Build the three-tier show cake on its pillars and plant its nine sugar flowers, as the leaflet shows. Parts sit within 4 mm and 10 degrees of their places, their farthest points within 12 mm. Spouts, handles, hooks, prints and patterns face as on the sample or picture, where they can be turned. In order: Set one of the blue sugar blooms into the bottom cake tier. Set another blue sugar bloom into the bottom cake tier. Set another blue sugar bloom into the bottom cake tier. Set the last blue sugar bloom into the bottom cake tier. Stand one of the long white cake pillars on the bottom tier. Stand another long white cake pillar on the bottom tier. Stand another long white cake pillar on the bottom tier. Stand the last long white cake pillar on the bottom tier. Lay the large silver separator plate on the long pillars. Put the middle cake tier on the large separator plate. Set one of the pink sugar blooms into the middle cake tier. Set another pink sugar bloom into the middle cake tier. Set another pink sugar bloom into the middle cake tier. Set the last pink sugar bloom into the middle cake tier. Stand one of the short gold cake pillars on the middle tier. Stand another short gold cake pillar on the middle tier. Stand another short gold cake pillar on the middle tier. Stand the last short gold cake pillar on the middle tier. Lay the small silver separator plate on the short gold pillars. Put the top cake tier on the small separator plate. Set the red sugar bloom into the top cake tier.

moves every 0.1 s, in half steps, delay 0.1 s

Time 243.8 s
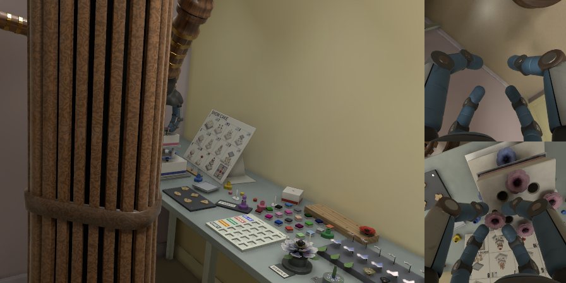C515 R461611746500600500544500590038t500472679i528500680m500530678r470500678e464546641 L352589690500600500557500418060t500540679i540500679m500460679r461500679e277491623

R503480497t500503500i496500499
R501474497t500505500i493500499m500495500r505500500
R501476497t500505500
R503486497t500505500i495500500m500495500r505500500
Rt500505500i495500500m500495500r506500500
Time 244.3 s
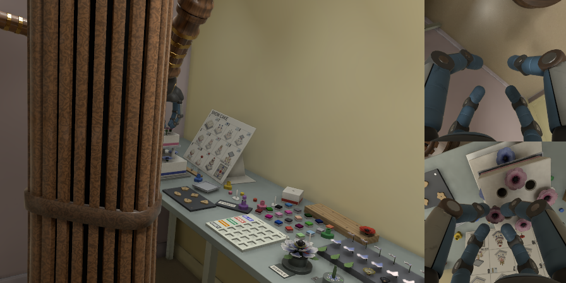C515 R462607746500600501543499590032t500475679i524500679m500527679r473500679e463545641 L352589690500600500557500418060t500540679i540500679m500460679r461500679e277491623

Rt500505500i495500500m500495500r506500500
R501500497t500506500i495500500m500495500r505500500
Rt500506500i495500500m500494500r506500500
R501500497t500506500i495500500m500494500r506500500
Rt500506500i494500500m500494500r506500500
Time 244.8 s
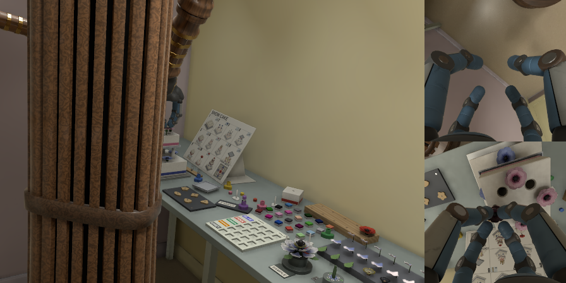C515 R462606746500600500544500590017t500483679i518500679m500520679r481500679e463545642 L352589690500600500557500418060t500540679i540500679m500460679r461500679e277491623

R501500497t500506499i494500499m500494499r506500499
R501506497t500506499i494500499m500494499r506500499
R503512497t500506499i494500499m500494499r506500499
R503514497i494500500m500495500r506499500
R503518497i494500499m500494499r507499499
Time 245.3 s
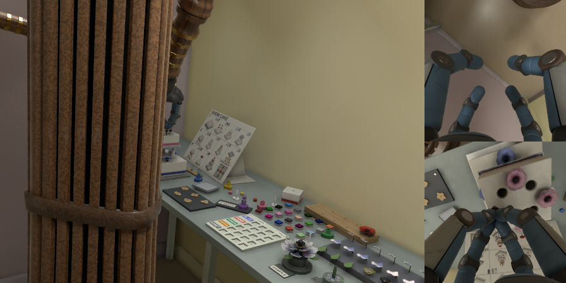C515 R462608746500600500544500590003t500490680i512500680m500513680r487501680e464545642 L352589690500600500557500418060t500540679i540500679m500460679r461500679e277491623

R503522497t500506497i492500496m500493496r508499496
R501522497t500518490i477500485m500477486r523499485
R501520497t500527482i464500473m500465474r535500473
R503524495t500530480i460500469m500461470r539500469
R504524494
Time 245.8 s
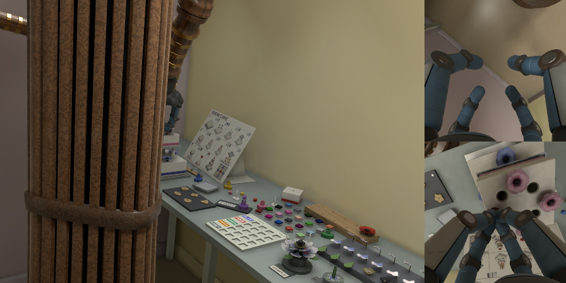C515 R461611746500600501544499590000t500492680i510501680m500511680r490501680e464545642 L352589690500600500557500418060t500540679i540500679m500460679r461500679e277491624

R505524496r538499470
hold
hold
R505506496
R504488494t500527481i462499471m500463471r537499471
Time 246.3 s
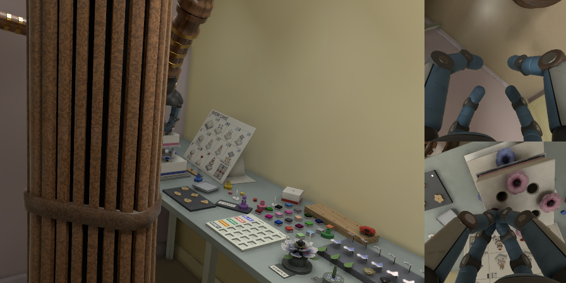C515 R461611746500600501544500590000t500493679i509501679m500510679r490501679e464545642 L352589690500600500557500418060t500540679i540500679m500460679r461500679e277491624

R498464494t500517488i473499480m500474480r526499480
R489444493500500500500t500496498i497499494m500496493r503499494
R483450493t500485500i513499499m500513499r485499500
R483468493t500485501i515499500m500514501r485499500
R491484497t500486501m500513502
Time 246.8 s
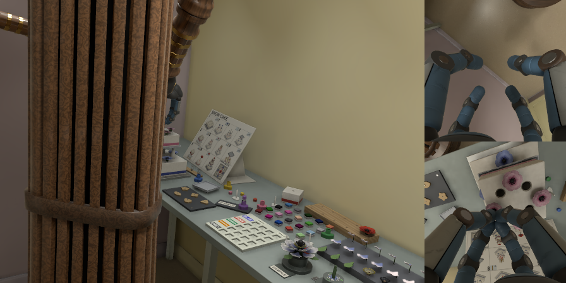C515 R459603746500600500544500590005t500488678i512500678m500513677r487500677e463545642 L352589690500600500557500418060t500540679i540500679m500460679r461500679e277490623

Rt500494500
R502500499
hold
hold
hold
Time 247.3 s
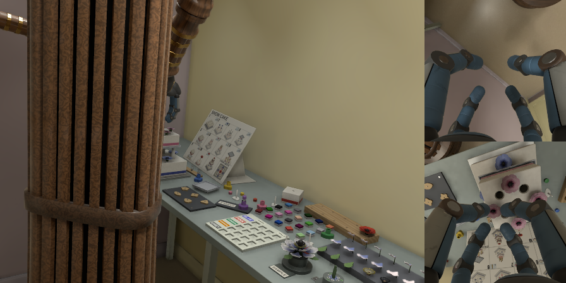C515 R458601746500600500544500590031t500475679i525500679m500525679r475500679e462544642 L352589690500600500557500418060t500540679i540500679m500460679r461500679e277491624

hold
R503496495
hold
hold
hold
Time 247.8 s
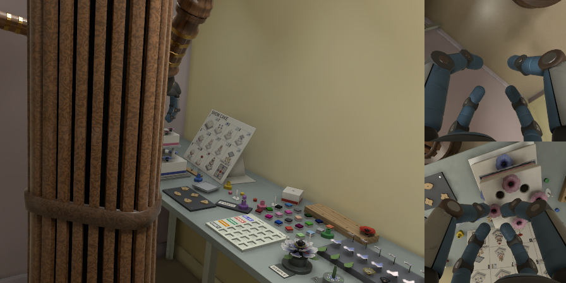C515 R458600746500600500544500590031t500475679i525500679m500525679r475500679e462545642 L352589690500600500557500418060t500540679i540500679m500460679r461500679e277491623

R501496497e491490505 L501494497
R501484496e490480503 L501484497e501486502
R501468496e495466504 L501468497e501470502
R503456497e498456507 L503456495e501460502
R503446497e498454507 L503446495e499454503
